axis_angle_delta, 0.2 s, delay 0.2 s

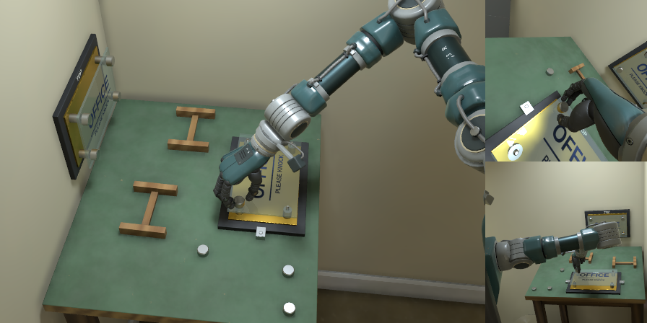R 419 -414 908, -1 1 -100, 99 11 -1, 27, tips 15 27 124, 23 69 125, 7 67 125, -10 40 64, -21 39 58. Base. Camera 597 399 1919, -15 -67 -73, -98 21 1

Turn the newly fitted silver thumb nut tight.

position: -0.1 -0.2 0.0; rotation: 0.00 -0.02 1.00 21.6; gripper: 2.6; thumb: 0.0 -0.1 0.0; index: 0.1 -0.3 0.1; middle: 0.0 0.1 0.1; ring: 0.0 0.0 0.1; little: 0.0 0.0 0.1
base: 0.0 0.0 0.0
